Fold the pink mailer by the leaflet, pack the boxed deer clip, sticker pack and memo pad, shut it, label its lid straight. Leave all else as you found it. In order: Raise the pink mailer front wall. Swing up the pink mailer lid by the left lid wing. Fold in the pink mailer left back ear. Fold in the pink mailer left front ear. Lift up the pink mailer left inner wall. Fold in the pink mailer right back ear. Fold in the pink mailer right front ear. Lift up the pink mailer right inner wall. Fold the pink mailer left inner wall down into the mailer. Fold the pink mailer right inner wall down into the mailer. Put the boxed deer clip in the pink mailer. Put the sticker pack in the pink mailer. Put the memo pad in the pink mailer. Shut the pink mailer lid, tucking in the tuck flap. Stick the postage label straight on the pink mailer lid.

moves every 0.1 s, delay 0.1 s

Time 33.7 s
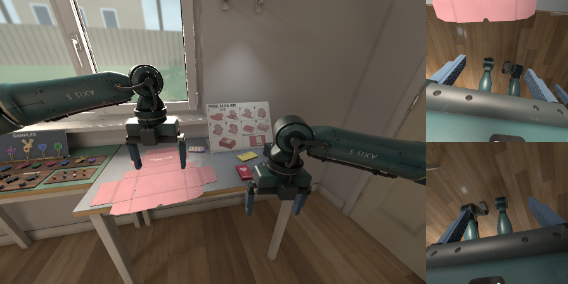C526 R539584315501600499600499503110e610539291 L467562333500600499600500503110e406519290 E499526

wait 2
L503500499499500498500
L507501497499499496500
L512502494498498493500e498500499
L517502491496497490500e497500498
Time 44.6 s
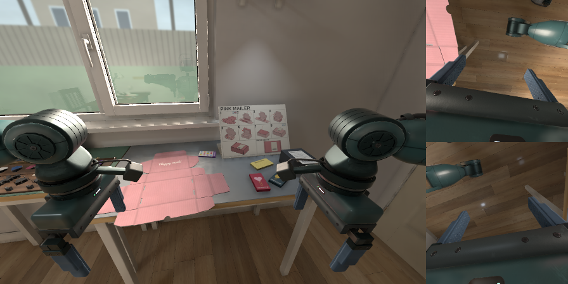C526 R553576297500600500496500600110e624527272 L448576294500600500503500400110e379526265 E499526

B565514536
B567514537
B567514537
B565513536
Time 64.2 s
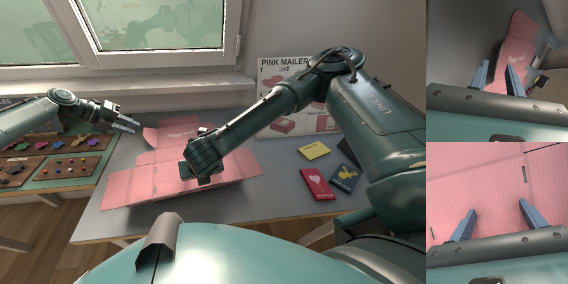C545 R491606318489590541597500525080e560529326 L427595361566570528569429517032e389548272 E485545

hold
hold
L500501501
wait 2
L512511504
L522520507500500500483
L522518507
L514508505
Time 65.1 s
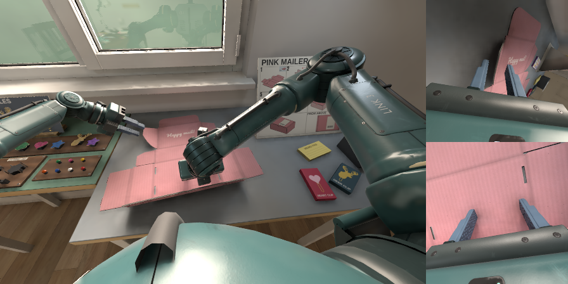C545 R491606318489590541597500525080e560529326 L432599362566570527569429517029e391550273 E485545

L511504504501499500500
L510505503501500500485
L506504502
hold
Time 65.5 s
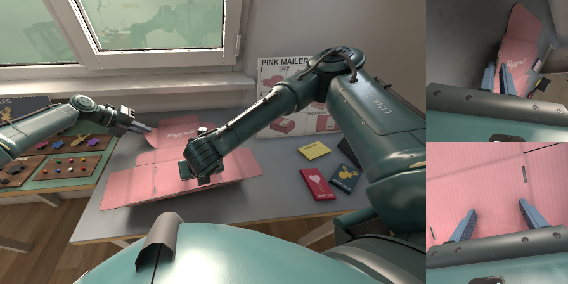C545 R491606318489590541597500525080e560529326 L438602364565570529569429517006e393552274 E485545

L501502501
L501501501
L501496500504500501500
L501489499510500502500
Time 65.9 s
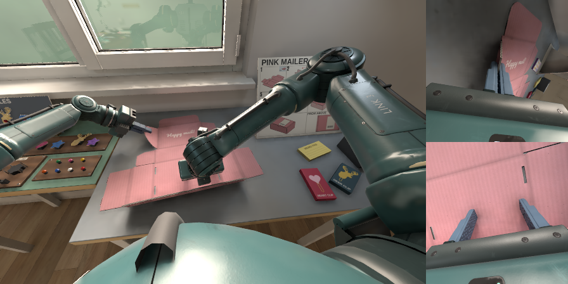C545 R491606318489590541597500525080e560529326 L438602364565570529569429517002e393552275 E485545

L501478494520502501500e475497474
L502468489528503499500e469500462
L502465483532505497500e471509458
L503467480532507496500e478516459
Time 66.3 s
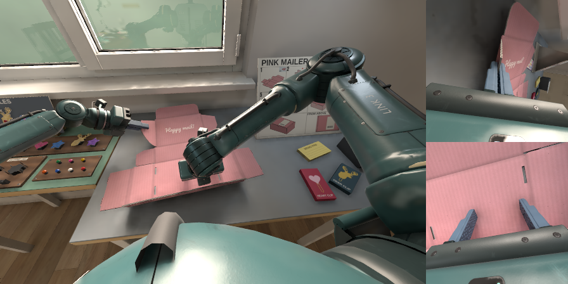C545 R491606318489590541597500525080e560530326 L439590360566554553569429487002e381553259 E485545

L505470476531511497500e485521463
L506472473530514498500
L507476469528517501500
L508480467527519504500
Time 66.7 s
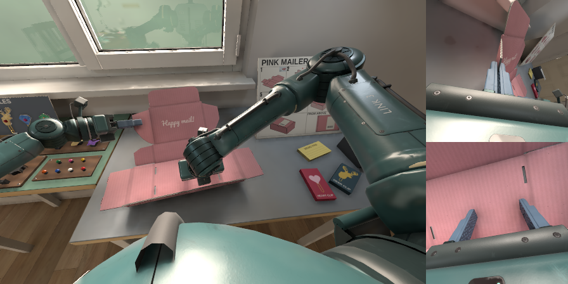C545 R491606318489591541597500525080e560529326 L440579350575528561563440451002e376560247 E485545

L508485465527520507500
L509489464526520510500
L510493464526519513500e497503486
L510497464525518515500
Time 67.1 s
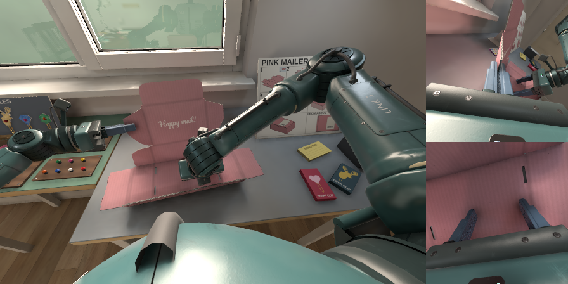C545 R491606318489590541597500525080e560529326 L443572336586513549550473418003e376568237 E485545

R501514499 L510501464525516517500
L511505464526513518500
L512510463527509519500
L512513464527506518500e493490470
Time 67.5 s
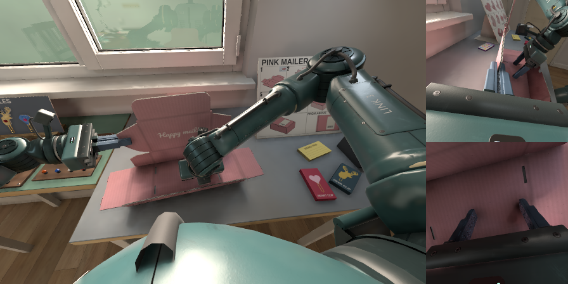C545 R491606318489591541597500525080e560529326 L447572320591516538535518408002e374568229 E485545

L511514469523503514500e495490471
L509513476519501510500e498493477
L507509487510501506500e498495487
L504503498500501502500
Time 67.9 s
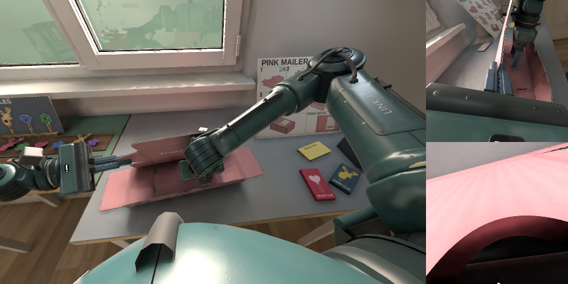C545 R491606318489591541597501526080e561530326 L449577308589518542528552419002e373565217 E485545

L500494517485501496500
L496487535472500490500
L493486544466498484500
L493490546466494480523
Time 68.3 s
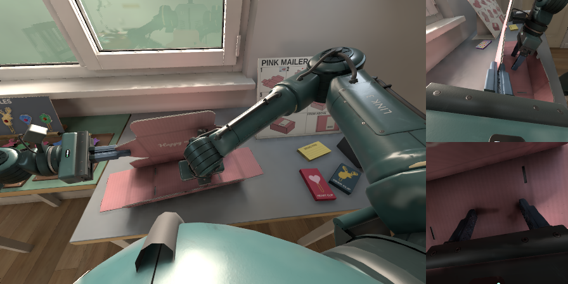C545 R491606318489591541597500526080e560530326 L447573317591521537531528409002e373566223 E485545

L493496547467487479500e508505532
L492502546468483480500e505499523
L488506540471482484500
L482508532473482489500
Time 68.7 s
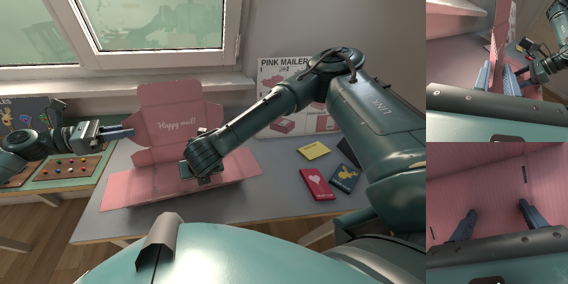C545 R491606318489591541597500526080e560530326 L444572334588514545547475416025e375567236 E485545

L466505516476484493500
L453503500480488498500
L462514493491501510500
L482529494502516521500
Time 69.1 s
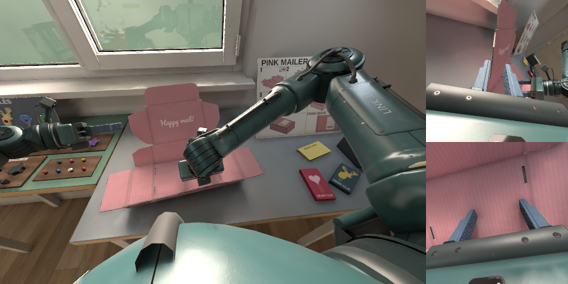C545 R491606318489591541597500526080e560530326 L429574338580525555559448438025e373562235 E485545

L495537497508524526500e506499524
L499538497509525527475
L499538496510525527500
L498537497510524526500
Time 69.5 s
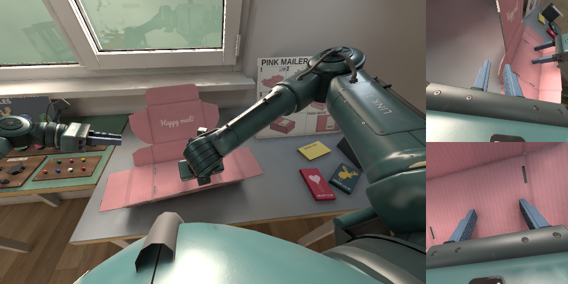C545 R491606318489591541597500526080e560529326 L427588336580550532548478415021e375560242 E485545

L497531498509521523500
L498524499506516518500
L499514500503509510500
hold
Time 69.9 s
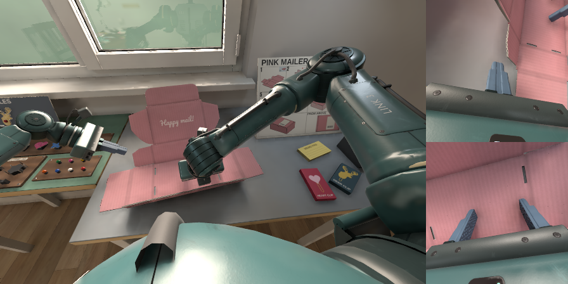C545 R491606318489591541597500526080e560529326 L426600335569570518525500403000e378560251 E485545

hold
hold
L512504503500499500500
L525506504500498500500
L529504498501497501500e499500497
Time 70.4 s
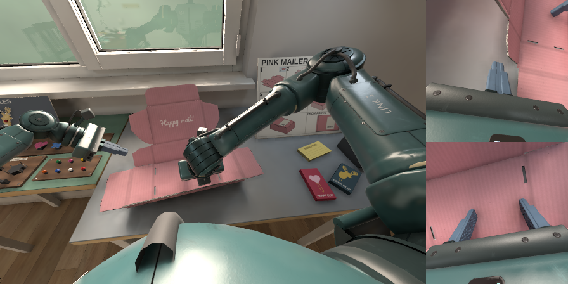C545 R491606318489591541597500526080e560529326 L428600335569571518525500403000e378560251 E485545

L524498490503495501500e493497487
L518492484506493501500e487492476
L516488481509491502500e486491471
L517487482510490503500
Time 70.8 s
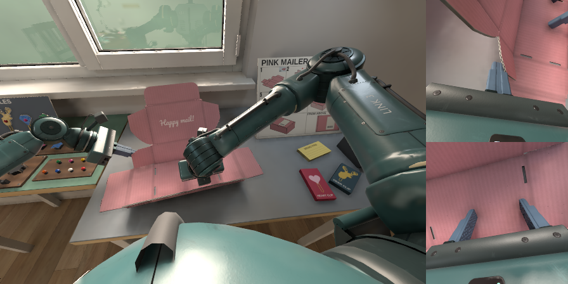C545 R491606318489591541597500526080e560529326 L438600331566571526532506405000e376559246 E485545

L521488485509490502500
L527492490507493501500
L530497495505495501500
L530503502503497500500
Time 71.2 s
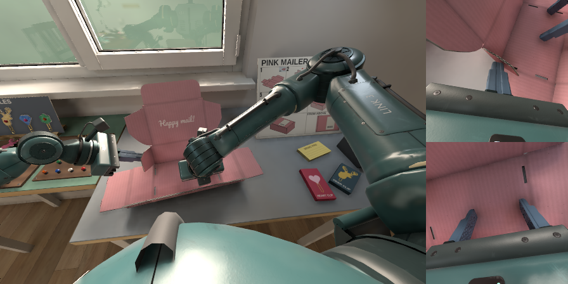C545 R491606318489591541597500526080e560530326 L447595325558568544544519412000e373557238 E485545

L529508508
L523510512
L515509513
L507506508
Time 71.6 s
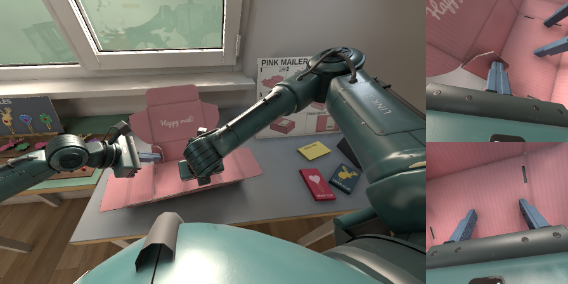C545 R491606318489591541597500526080e560530326 L459597327557567548546522414000e376561246 E485545

L498502502
L476495493498502500500
L454491484496504500500
L445494474491509498500
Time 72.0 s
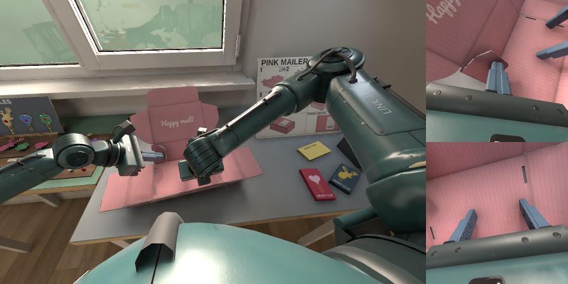C545 R491606317489591541597500526080e560530326 L457597327557567546545521413000e376560245 E485545

L450500465486513496500
L466502452487514496500
L484503442490511497500
L502505437494507498500
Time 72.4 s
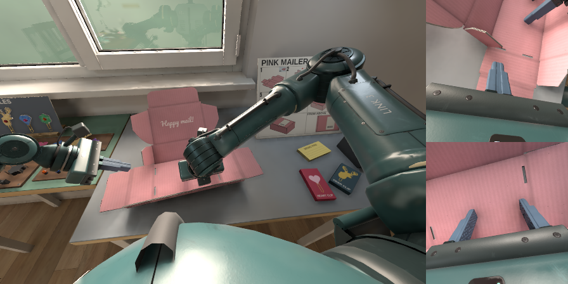C545 R491606317489591541597500526080e560530326 L437595312566570526532506405000e370554229 E485545

L512506439
L514505447
L512504460
L507503478
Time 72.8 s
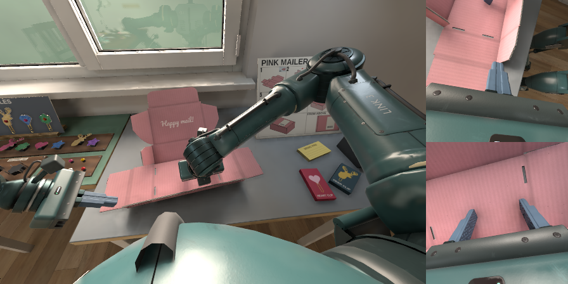C545 R491606318489591541597500526080e560530326 L440597287568570519526501404000e369546211 E485545

L503502493
hold
hold
L512504504
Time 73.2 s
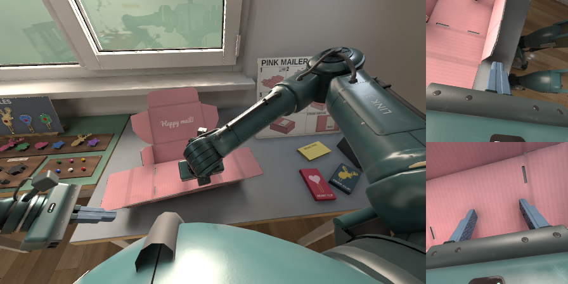C545 R491606318489591541597500526080e560530326 L442597281568570519526500404000e369543206 E485545

L523507507499500501500
L521504515499500503500
L512499524498500506500e499515534
L505495529497499510500
